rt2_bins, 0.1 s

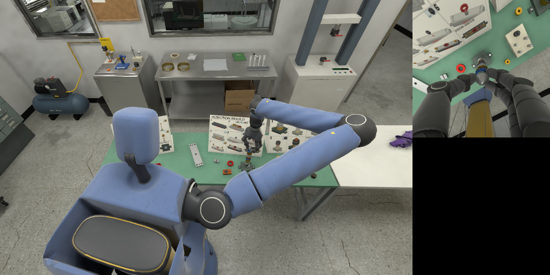R 634 -354 1018, 1 0 -100, -44 -90 0, 18, tips 0 -21 177, 15 19 178, -15 19 178. Base. Camera -201 -302 2012, 64 19 -74, 25 -97 -3

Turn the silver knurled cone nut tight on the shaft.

0 128 127 128 127 129 93 250 128 128 128 128 128 128 128 128 128 128 128 128
